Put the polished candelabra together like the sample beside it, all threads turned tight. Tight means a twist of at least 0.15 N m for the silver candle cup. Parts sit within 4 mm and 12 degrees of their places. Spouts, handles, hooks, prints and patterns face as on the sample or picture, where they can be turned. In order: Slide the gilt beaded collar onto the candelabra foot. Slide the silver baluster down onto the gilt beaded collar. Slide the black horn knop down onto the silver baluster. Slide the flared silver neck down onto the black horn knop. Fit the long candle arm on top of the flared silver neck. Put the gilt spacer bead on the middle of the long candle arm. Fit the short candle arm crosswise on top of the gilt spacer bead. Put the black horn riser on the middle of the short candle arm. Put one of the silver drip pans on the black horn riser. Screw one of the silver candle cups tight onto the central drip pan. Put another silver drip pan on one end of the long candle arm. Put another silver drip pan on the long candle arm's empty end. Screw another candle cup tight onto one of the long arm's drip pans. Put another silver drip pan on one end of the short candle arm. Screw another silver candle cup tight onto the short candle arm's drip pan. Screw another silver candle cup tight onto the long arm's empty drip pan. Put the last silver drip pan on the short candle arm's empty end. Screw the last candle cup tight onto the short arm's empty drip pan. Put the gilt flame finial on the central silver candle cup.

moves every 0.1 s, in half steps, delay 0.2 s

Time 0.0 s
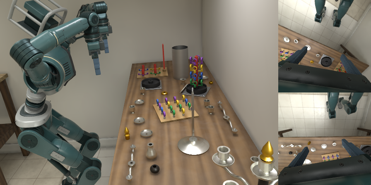C525 R445592518500600500483500599110e399553461 L446590591500600499483501599110e416546660

hold
R500496500 L500496500
R500486500e500486500 L500486500e500486500
R500472500e500472500 L500472500e500470500
R500462500e500462500 L500462500e500462500
R500452500e498456502 L500452500e500458498
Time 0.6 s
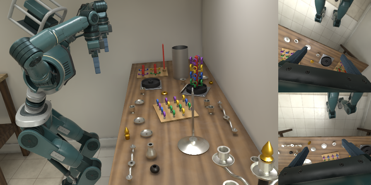C525 R445588518500600500483500599110e399550461 L446587591500600499483501599110e416543660

R500448500e498454502 L500448500e498456498
R500456500e500458500 L500456500e500458500
R500462500e500460500 L500462500e500460500
R500462500e500462500 L500462500e500462500
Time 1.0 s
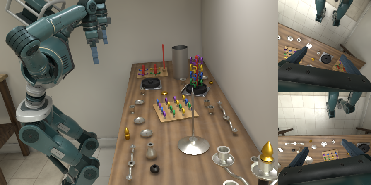C525 R445578518500600500483500599110e399540461 L446576591500600499483501599110e416534660

R500464500e500462500 L500464500e500462500
R500462500e500460500 L500460500e500460500
R500460500e500460500 L500460500e500460500
R500460500e500462500 L500462500e500460500
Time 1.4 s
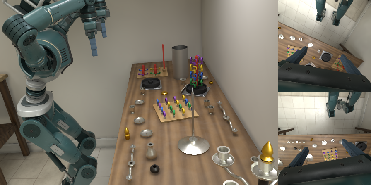C525 R445569518500600500483500599110e399531461 L446567591500600499483501599110e416525660

R500462500e500462500 L500464500e500462500
R500464500e500464500 L500464500e500464500
R500466500e500464498 L500464500e502464502
R500472500e502466496 L500472500e502464504
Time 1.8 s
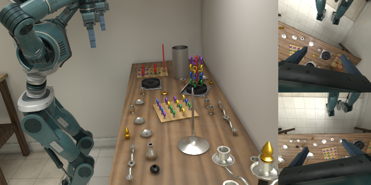C525 R445560518500600500483500599110e399523461 L446559591500600499483501599110e416516660

R500486500e502478496 L500486500e502476504
L500496500
hold
hold
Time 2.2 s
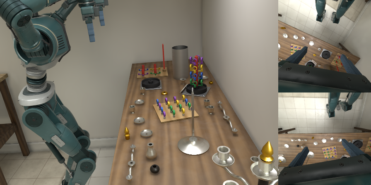C525 R445557518500600500483500599110e399518461 L446555591500600499483501599110e416511660

hold
hold
L500500500500458500500
L500500500500414500500
L498498500500400500500e473468492
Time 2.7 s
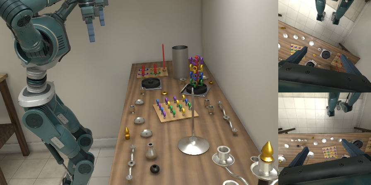C525 R445557518500600500483500599110e399518461 L446555591500600499478501598110e415511660

L500498500500400500500
L500500500500400500500e471470488
L500500500500400500500
L500498500500400500500
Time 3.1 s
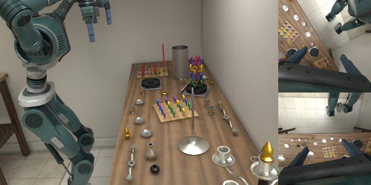C525 R445557518500600500483500599110e399518461 L446555591500600500417500556110e410504658

L500498498500400500500e469470482
L500500500500400500500
L500500504500404500500
L501506524496432498500e469484510
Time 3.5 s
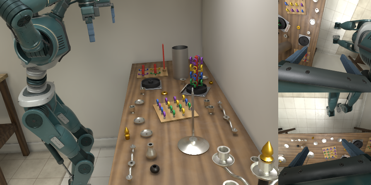C525 R445557518500600500483500599110e399518461 L446555591500600500402500482110e403498654

L507512548492462494500
L510514566490472493500
L510516574489472491500e474514574
L510518576489472491500e475524580
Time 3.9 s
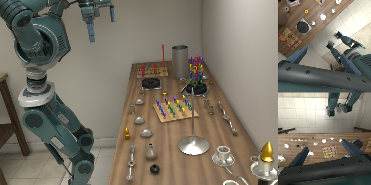C525 R445557518500600500483500599110e399518461 L447557598503600496420500440110e397496661

L510518576491470490500e477534579
L512518575491470490500e476538576
L513516577491470488500e474540574
L513516577493470488500e472542570
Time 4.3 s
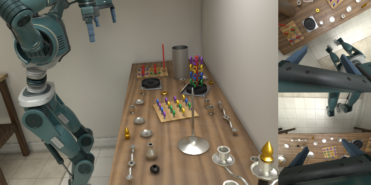C525 R445557518500600500483500599110e399518461 L449561615512599489436499423110e391503679

L513516577495470488500e470548564
L513518577495468488500e469550558
L513518577495468488500e467552556
L513516579495470486500e467554550
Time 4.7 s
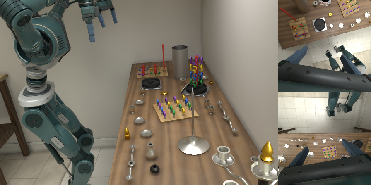C525 R445557518500600500483500599110e399518461 L452564632524596488456500410110e384514694

L513516579497470486500e465550544
L512516575497472488500e470552538
L512514567499474488500e474546530
L507510552500478492500
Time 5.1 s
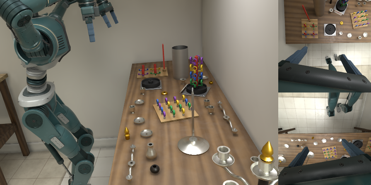C525 R445557518500600500483500599110e399518461 L455568650536593492478500402110e377526704

L504506534500486494500
L503502518
hold
hold
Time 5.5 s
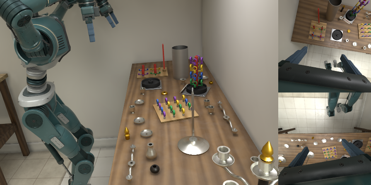C525 R445557518500600500483500599110e399518461 L456570660542591496491500400110e373531707

hold
hold
L500500500500498500500
R500500500500502500500
R502500496500504500500
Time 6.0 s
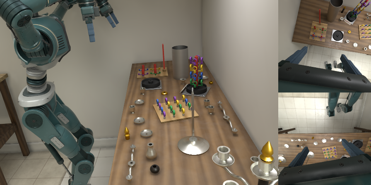C525 R445557518500600500483500599110e399518461 L456570660542591496492500400110e373531707

R502500494502508498500
R503500490504514498500
R503500488506518498500e486506493
R505500484506522498500e481506491
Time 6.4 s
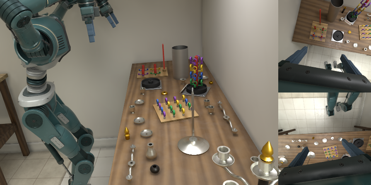C525 R446557517501600501490499599110e398519460 L456570660542591497492500400110e373531707

R505502482506526496500e481514487
R505504480508530496500e481520485
R507504478510534497500e479520485
R509504475512538497500e479522485
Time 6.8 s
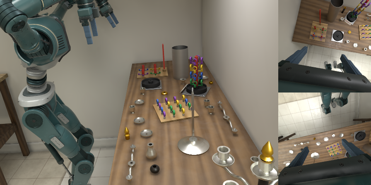C525 R447557513504600506509493599110e394522457 L456570660542591497492500400110e373531707

R509508477512540497500e479526483
R507510478514542499500e481530483
R509512477516544501500e481536481
R511514479518544501500e485538483
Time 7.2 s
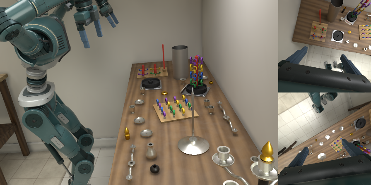C525 R449559507509599514539484591110e390528453 L456570660542591496492500400110e373531707

R513516483518544501500e487542483
R513518487520546503500
R516520491520546507500
R518520497523546509500e501540490
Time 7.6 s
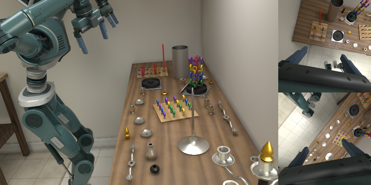C525 R451563503514596525568473568110e387538449 L456570660542591496492500400110e373531707

R518520503523544509500e509550489
R521522509523542511500e516550491
R521522517521542513500e518544493
R523520523521540515500e526540496
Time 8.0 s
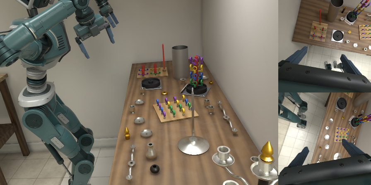C525 R456568504517592536588469536110e388548447 L456570660542591497492500400110e373531707

R524518529519538515500e530536498
R524516533517536515500e534528500
R524514539517534517500e536524506
R524510541515532517500e541518508
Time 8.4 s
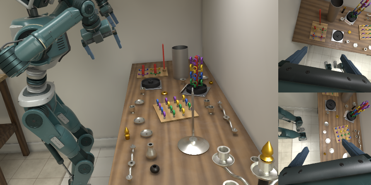C525 R461572510519588544597477504110e395556447 L456570660542591497492500400110e373531707

R523508543511532517500e541514510
R523506545509532516500e541504512 Le500496500
R521504545507530514500e539496512 Le500500498
R521500545505532516500e539490516
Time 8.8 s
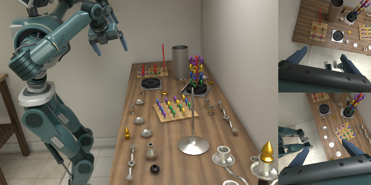C525 R466574519519586547597491479110e404559449 L456570660542591497492500400110e373530707

R519500543503532516500e539484516
R516500537501530512500e533478516
R516500533499528510500e529474514
R514498529498528508500e525470515
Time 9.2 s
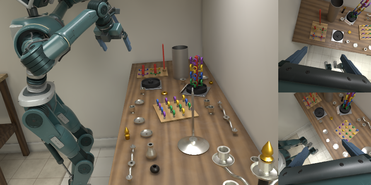C525 R470574529520587544590501456110e413555453 L456570660542591497492500400110e373530707

R513496523498530506500e521470515
R513496519496530506500e517466513
R513496513496528504500e513464513
R513494509496526502500e507462512
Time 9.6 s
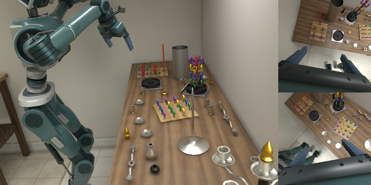C525 R473574534525590537577505437110e418548456 L456570660542591497492500400110e373530707

R510494507496526502500e507466512
R512494503496526500500e505468512
R512494499496524500500e501468510
R510494497498522498500e498474508
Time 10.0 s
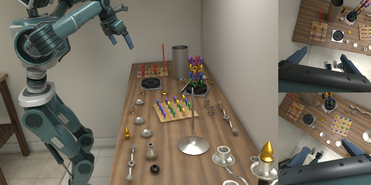C525 R476572536531591528563503422110e420540459 L456570660542591497492500400110e373530707

R508494496498520498500e496476506
R508496494498516498500e496478506
R508496496498514498500e496480506
R506496496500512498500e494484504
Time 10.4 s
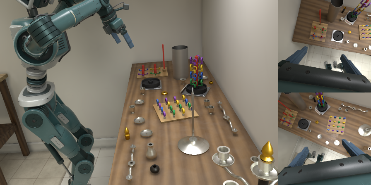C525 R478571535536591522550501413110e419535460 L456570660542591497492500400110e373530707

R504496496500510498500
R502496498498506500500
R502498498
R502500500500502500500
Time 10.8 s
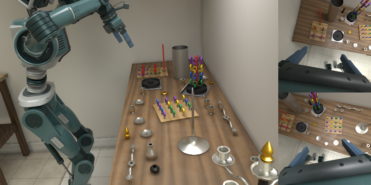C525 R479570534538591518543500410110e419532461 L456570660542591497492500400110e373530707

hold
hold
R513524517502496496460
R528552534504492494460
